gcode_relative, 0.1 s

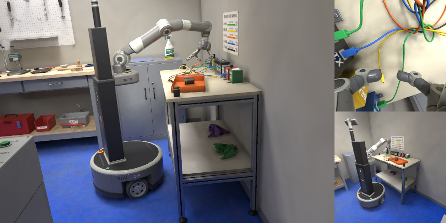R 742 -14 944, -7 15 -99, -78 61 15, 29, tips 0 -29 157, 30 124 157, 0 23 160, -30 121 160. Base. Camera -406 -2128 1274, 33 89 -30, 93 -37 -8

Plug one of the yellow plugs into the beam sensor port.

G91 G1 X2.1 Y-0.3 Z-5.3 A-0.2 B0.1 C1.8 S22.5
M100 (thumb) 0.0 2.4 -1.8
M100 (index) 0.0 -0.6 0.9
M100 (middle) 0.0 -3.8 -2.1
